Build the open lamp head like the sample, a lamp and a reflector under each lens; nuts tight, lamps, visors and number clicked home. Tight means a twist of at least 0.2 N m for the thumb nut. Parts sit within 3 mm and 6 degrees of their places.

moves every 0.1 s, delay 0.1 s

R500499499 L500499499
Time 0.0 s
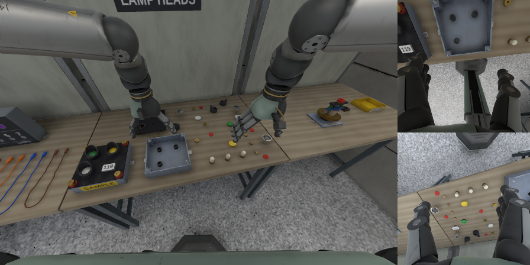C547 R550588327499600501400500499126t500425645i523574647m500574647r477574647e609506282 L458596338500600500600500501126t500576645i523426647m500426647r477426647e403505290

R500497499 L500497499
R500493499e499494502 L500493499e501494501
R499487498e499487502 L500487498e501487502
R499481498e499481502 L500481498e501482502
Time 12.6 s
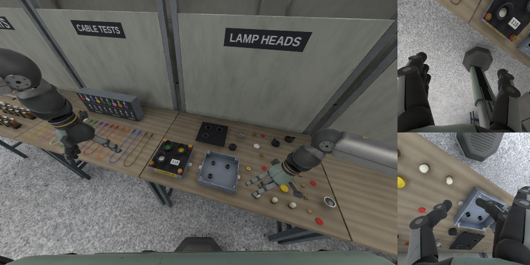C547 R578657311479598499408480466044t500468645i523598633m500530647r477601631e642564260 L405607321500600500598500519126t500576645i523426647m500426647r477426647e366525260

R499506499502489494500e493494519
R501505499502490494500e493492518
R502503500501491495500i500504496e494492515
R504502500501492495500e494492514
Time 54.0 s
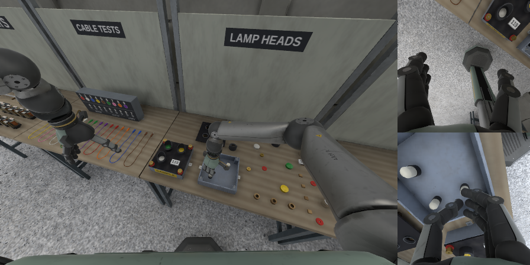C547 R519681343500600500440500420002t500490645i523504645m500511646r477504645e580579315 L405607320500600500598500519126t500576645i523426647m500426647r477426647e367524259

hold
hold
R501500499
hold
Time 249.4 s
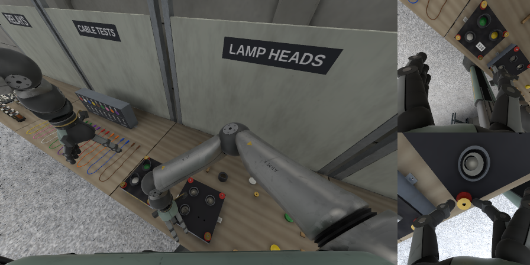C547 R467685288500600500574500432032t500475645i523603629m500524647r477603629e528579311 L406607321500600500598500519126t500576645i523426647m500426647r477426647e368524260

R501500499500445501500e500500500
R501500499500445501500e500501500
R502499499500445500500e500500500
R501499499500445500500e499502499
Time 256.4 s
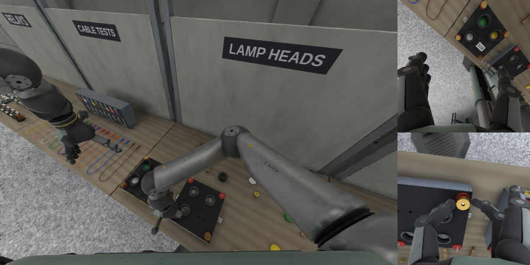C547 R468685288500600500402500518030t500475645i523586642m500523647r477588641e530582311 L406608321500600500598500519126t500576645i523426647m500426647r477426647e368524260

R501499499500446500500t500500499i500508495r500510493e496494500
R502499499500446500500i500509493e500500500
R502499499500445500500i500511492r500506495e502503500
R501499499500445500500i500509493r500505496e500500500
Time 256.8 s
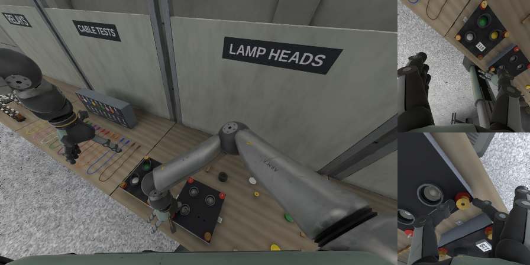C547 R468685288500600500427500431032t500474645i523596635m500524647r477597634e528579312 L406608321500600500598500519126t500576645i523426647m500426647r477426647e368524260

R501500499500446500500e500500500
R501500499500445500500i500503497r500507494e498501499
R501499499500446500500r500504496e500500500
R501499499500445500500e500500500
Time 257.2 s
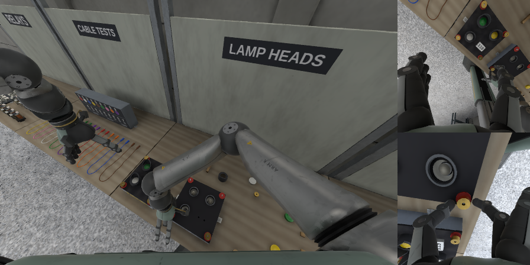C547 R468685288500600500489500401032t500474645i523601630m500524647r477601631e528579312 L406608321500600500598500519126t500576645i523426647m500426647r477426647e368524260

R501499499500445500500i500503497r500501499e499499500
R501499499500445500500i500503498e498501499
R501499499500445500500e499501499
R501500499500445500500i500503497e500499500
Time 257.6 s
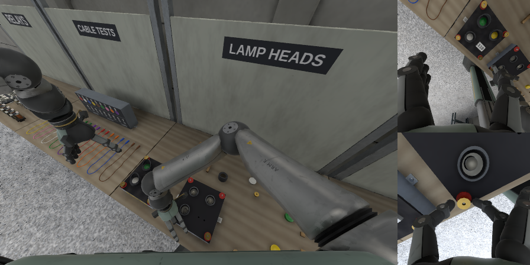C547 R468685288500600500573500432032t500474645i523601631m500524647r477603629e528579312 L406608321500600500598500519126t500576645i523426647m500426647r477426647e368524260

R501500499500445500500e501502500
R501499499500446500500i500501499e499499500
R501499499500446500500e500500500
R501499499500446501500e500500500
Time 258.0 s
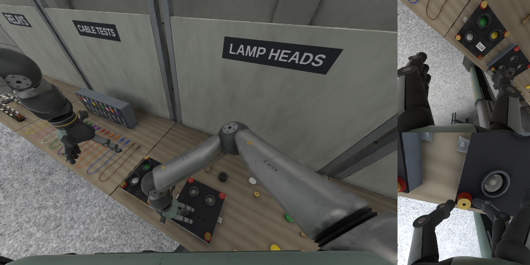C547 R468685288500600500600500508032t500474645i523603629m500524647r477603629e528579311 L406608321500600500598500519126t500576645i523426647m500426647r477426647e368524260

R501499499500446501500e500500500
R501499499500445500500e499502499
R501500499500446500500e498501499
R501500499500445500500e501501500
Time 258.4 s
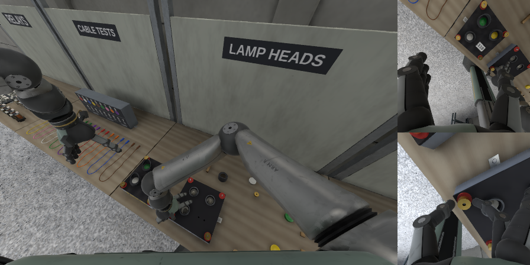C547 R468685288500600500563500578032t500474645i523603629m500524647r477603629e528579311 L406608321500600500598500519126t500576645i523426647m500426647r477426647e368524260

R501499499500444500500
R501499499500445500500
R501499499500458501500
R502499499500480501500
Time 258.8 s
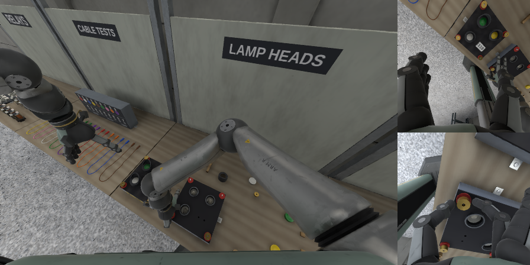C547 R468685288500600500497500600032t500474645i523603629m500524647r477603629e526576311 L406608321500600500598500519126t500576645i523426647m500426647r477426647e368524260

R502499499500495500500
hold
hold
R501499499500502500500t500503500m500495499
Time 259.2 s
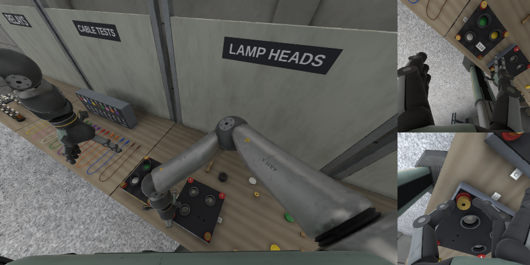C547 R468685288500600500487500599032t500474645i523603629m500524647r477603629e526574312 L406608321500600500598500519126t500576645i523426647m500426647r477426647e368524260

R501499499500504500500t500504500m500494499
R501499499500506500500
R501500499500509500500t500504500m500495500
R501500499500517500500t500504500m500501500
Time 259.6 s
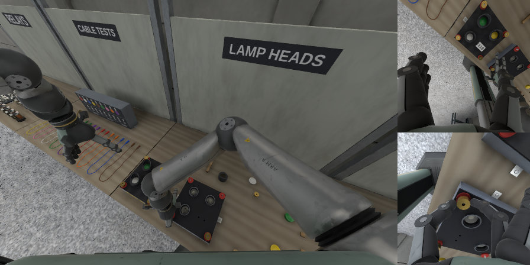C547 R468685288500600500496500600024t500478645i523603629m500519646r477603629e526575312 L406608321500600500598500519126t500576645i523426647m500426647r477426647e368524260

R501499498501526501500t500500501m500499500
R500499498501538501500t500504499i500498502m500491497r500498502
R500499499500548500500t500508497i500494505m500483494r500494505e508521498
R501499499500552500500t500512495m500480492
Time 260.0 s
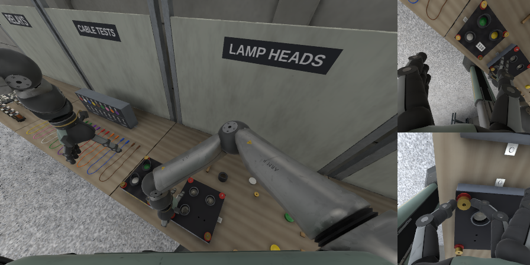C547 R468685288499600500539500592022t500479645i523602630m500519646r477602630e528578312 L406608321500600500598500519126t500576645i523426647m500426647r477426647e368524260

R501499498500554500500i500494505r500494505
R500499498500553500500t500512496i500494505m500481493r500494505
R500499498500553500500i500494505r500494505e502507498
R500499498500553501500i500493505r500493505e501501500
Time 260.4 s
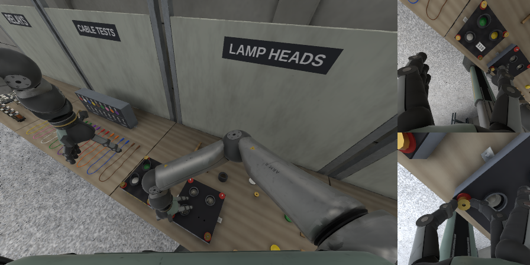C547 R468685288500600500593500536020t500480644i523595636m500518646r477595636e532587310 L406608321500600500598500519126t500576645i523426647m500426647r477426647e367524259

R500499498500553501500t500511496i500494504m500480492e498498500
R500499498500553500500e499499500
R500499498500553500500i500496502r500498501e498500499
R499499498500553500500i500496502r500498501e500502499
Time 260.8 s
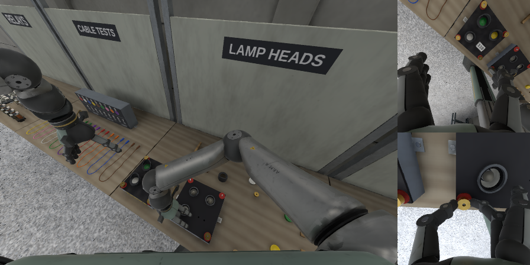C547 R468685288500600500587500450020t500481644i523588641m500518646r477588640e532587310 L406608321500600500598500519126t500576645i523426647m500426647r477426647e367524260

R499499498500554501500i500496502r500497502e499500500
R499498498500553501500i500495502r500496502e498497501
R499498498500554500500e499499500
R499499498500554500500i500495502r500498501e499500499
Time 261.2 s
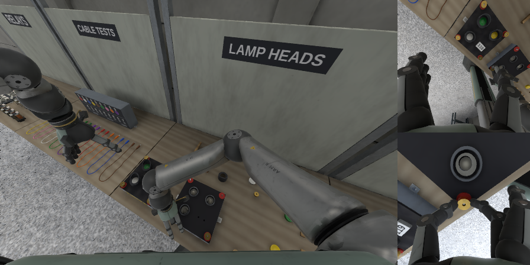C547 R468685288500600500534500406020t500481644i523582643m500518646r477585642e532586311 L405607321500600500598500519126t500576645i523426647m500426647r477426647e367524260

R499499498500553501500i500496502r500498501e500502499
R499498499500554501500e499500500
R499498499500553500500e499500500
R499499499500553500500e497497500
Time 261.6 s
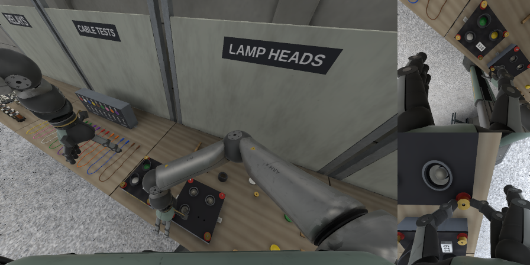C547 R468685288500600500455500411020t500480644i523578645m500517646r477583643e532587311 L405608321500600500598500519126t500576645i523426647m500426647r477426647e367524260

R499499499501553500500r500498501e499500499
R499498500501554500500e499498500
R499498500500553501500e501501500
R500499500500554501500e500499501
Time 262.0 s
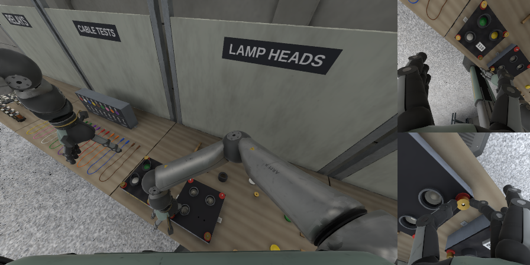C547 R468685288500600500402500479020t500479645i523578645m500517646r477581644e532587310 L406608321500600500598500519126t500576645i523426647m500426647r477426647e367524260

R500499500500553500500e499499500
R500498500500553500500e498498500
R501498499501553500500
R501498499501553500500e504511497
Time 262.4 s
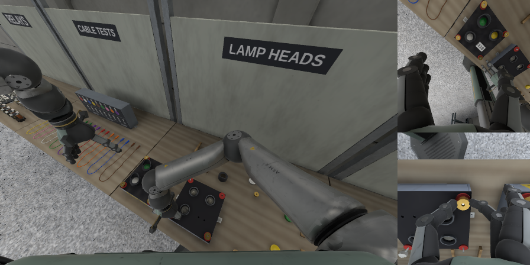C547 R468685288500600500412500547020t500479645i523578645m500517646r477581644e532587310 L406608321500600500598500519126t500576645i523426647m500426647r477426647e368524260

R501499499500550500500
R501499499500531500500
hold
hold
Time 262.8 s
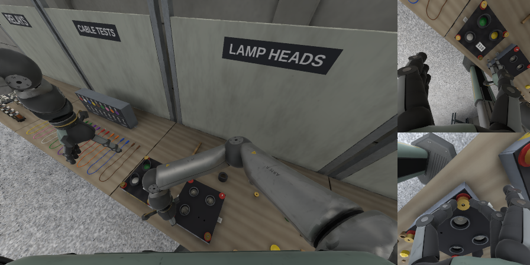C547 R468685288500600500452500588020t500479645i523578645m500517646r477581644e533592309 L406608321500600500598500519126t500576645i523426647m500426647r477426647e367524260

hold
R501498499500499501500t500506498m500491497
R501498499500496501500t500501500m500499500
R501498499500491500500t500499500m500501500
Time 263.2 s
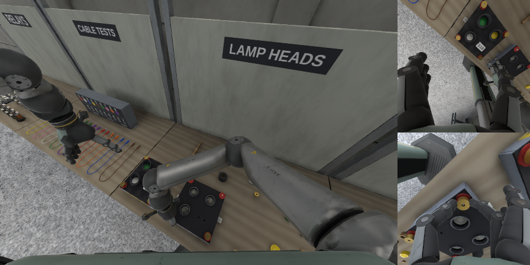C547 R468685288499600500450500586021t500479645i523578645m500518647r477581644e534592309 L406608321500600500598500519126t500576645i523426647m500426647r477426647e368524260

R501499499500484500500
R501499499500468500500t500499499m500500499e494488503
R501499499500453500500t500499500m500501500
R501499499500447500500t500496500m500503500
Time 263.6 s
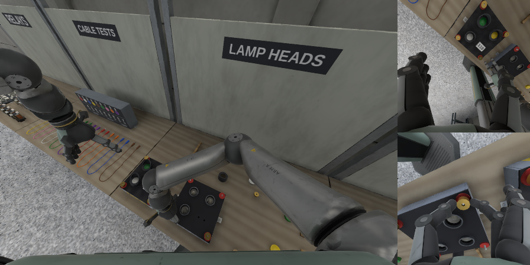C547 R467685288499600500417500555024t500477645i523578645m500519646r477581644e532587310 L406608321500600500598500519126t500576645i523426647m500426647r477426647e368524260

R502500499500445500500t500496500
R502500499500444500500e491479503
R502499499500445500500t500499500i500509495m500503500r500508495
R501499500500444500500t500501500i500514492r500513492e495490501
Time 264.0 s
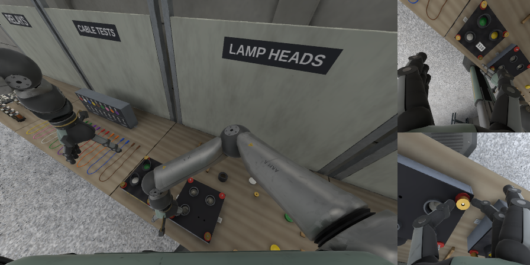C547 R468685288500600500401500485031t500473645i523578645m500522647r477581644e530582311 L406608321500600500598500519126t500576645i523426647m500426647r477426647e368524260

R501499499500445500500t500501500i500516490r500513492e498498500
R501499499500446500500i500513491r500513491e500499500
R501499499500444500500i500510493r500510492e499501499
R501500499500444500500r500507494e500499500
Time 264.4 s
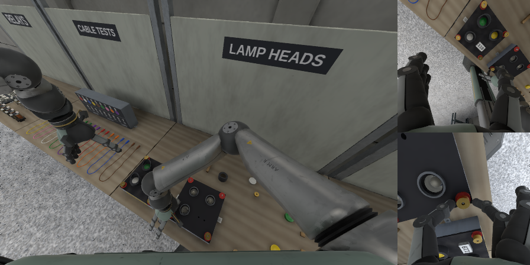C547 R468685288500600500444500417032t500474645i523595635m500524647r477597634e528579312 L406608321500600500598500519126t500576645i523426647m500426647r477426647e368524260

R501500499500445500500i500505497r500504496e500501500
R501499499500445500500i500504497e502503500
R501499499500444500500e501501500
R501499499500445500500r500501499e499502499
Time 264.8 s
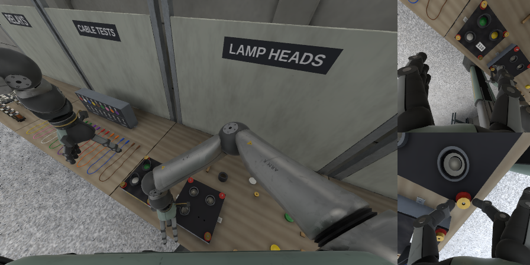C547 R468685288500600500533500406032t500474645i523602630m500524647r477602629e528579312 L406608321500600500598500519126t500576645i523426647m500426647r477426647e368524260

R501499499500444500500i500501499e500500500
R501499499500445501500i500502498e500500500
R501499499500444501500e500501500
R501500499500444500500e499498500
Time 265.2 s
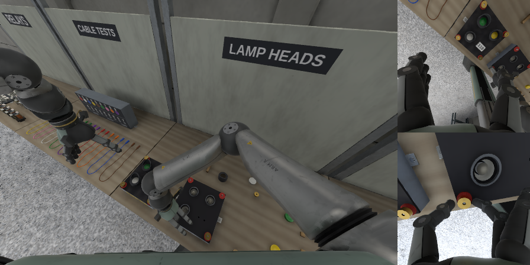C547 R468685288500600500588500452032t500474645i523601631m500524647r477602629e529579312 L406608321500600500598500519126t500576645i523426647m500426647r477426647e368524260

R501500499501444500500e499501499
R501499499501445500500e500499500
R501499499500445500500e500500500
R501499499500445500500i500503497e500501500
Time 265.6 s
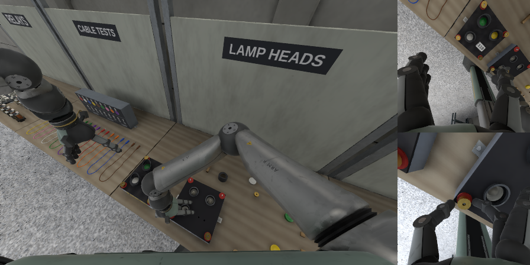C547 R468685288500600500595500533032t500474645i523601631m500524647r477602629e528579311 L406608321500600500598500519126t500576645i523426647m500426647r477426647e368524260

R501500499500445500500e499499500
R501499499500444500500e501501500
R501499499500448500500
R502500499500468500500
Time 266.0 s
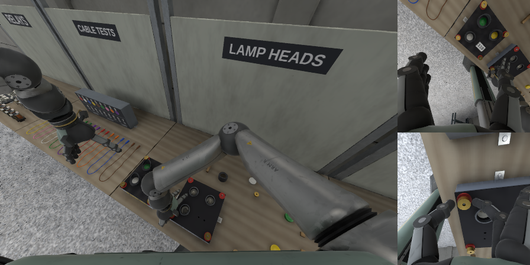C547 R468685288500600500540500592032t500474645i523601631m500524647r477602629e528579311 L406608321500600500598500519126t500576645i523426647m500426647r477426647e368524260

R501499499500488500500
hold
hold
R501499499500502500500t500501500i500502498m500498500
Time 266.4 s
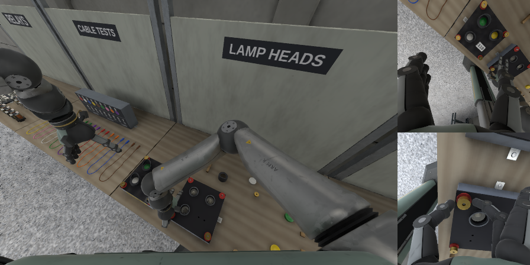C547 R468685288500600500522500598032t500474645i523601631m500524647r477602629e527577312 L406608321500600500598500519126t500576645i523426647m500426647r477426647e368524260

R501499499500503500500t500505500m500495500
R501500499500506500500m500495500
R501500499500510500500t500505500m500495500
R501499499500517501500t500505500m500498500
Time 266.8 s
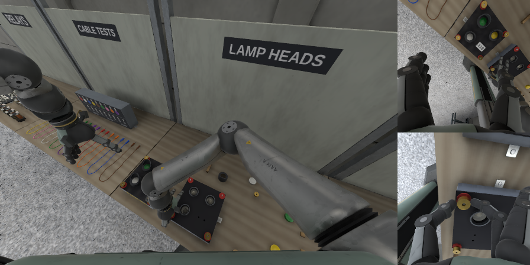C547 R468685288500600500528500596025t500478645i523600632m500520647r477602629e527578311 L406608321500600500598500519126t500576645i523426647m500426647r477426647e368524260

R501499499500525501500t500505500m500500499
R501499498500538500500t500502499i500502498m500494498r500500501
R501499499500548500500t500506497i500499500m500486495r500497503e507520497
R501499499500552500500t500511495i500496503m500479492r500494505
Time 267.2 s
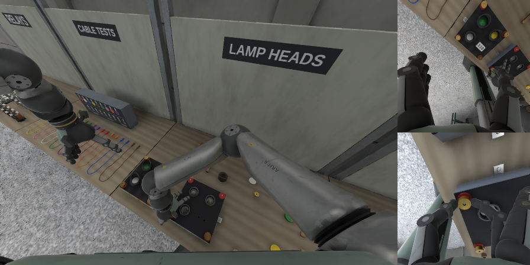C547 R468685288499600500568500573022t500480645i523600632m500520647r477603629e530582311 L406608321500600500598500519126t500576645i523426647m500426647r477426647e367524260

R501499499500553500500i500495504m500479492r500494505e503511497
R500499498501552500500i500495503r500494505e499503498
R500499498501554500500t500511496i500497502r500494505e497497500
R500499498500553500500i500498501r500493505
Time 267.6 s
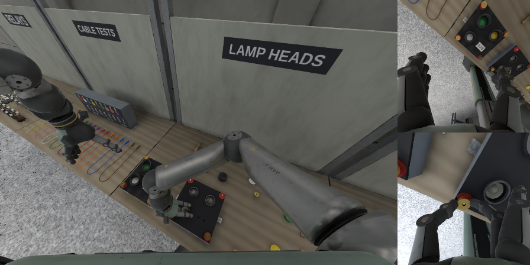C547 R468685288500600500600500502020t500481644i523590639m500518646r477596635e532587310 L406608321500600500598500519126t500576645i523426647m500426647r477426647e367524259

R500499498500553500500r500493505e499499500
R500499498500553501500i500502499r500493504
R500499498500554501500r500493504e499498500
R500498498500553500500e498497500
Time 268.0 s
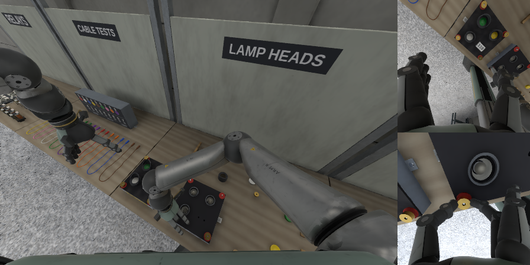C547 R468685288500600500571500430020t500481644i523586642m500518646r477587641e532588310 L406608321500600500598500519126t500576645i523426647m500426647r477426647e367524259

R499498498500553500500r500494503e497497500
R499499498500554501500e499500500
R499499499500554501500e499499500
R499498499500552500500m500481493r500496502e500500500
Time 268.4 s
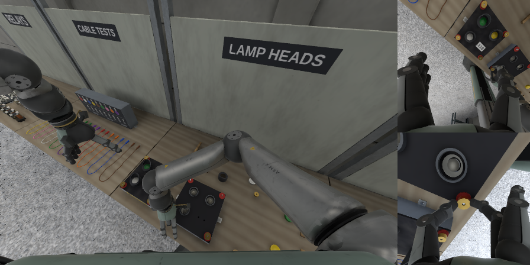C547 R468685288500600500499500400020t500480644i523588640m500518646r477581644e532587310 L406608321500600500598500519126t500576645i523426647m500426647r477426647e367524260

R499498499500553500500e499500500
R499499499500553501500e499499500
R500499499500554501500e500499500
R500498499500553500500e499498500
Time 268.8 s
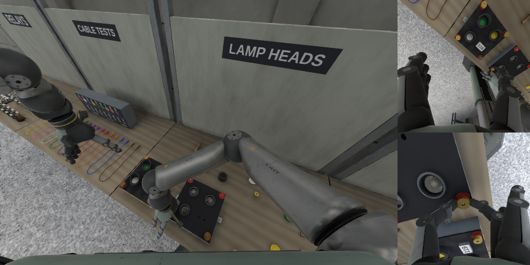C547 R468685288500600500428500431020t500480644i523588640m500517646r477578645e532587310 L406608321500600500598500519126t500576645i523426647m500426647r477426647e367524260

R500498499500553500500e499502499
R500499500500553500500e499500500
R500499500500554500500e500500500
R500499499500553500500e498495501
